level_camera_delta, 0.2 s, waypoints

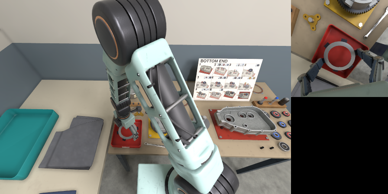R -105 698 320, 0 100 0, 70 0 -72, 126. Base. Camera 753, 0 77 63, 100 0 0

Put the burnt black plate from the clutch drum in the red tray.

R499512499500500500492 B500500500
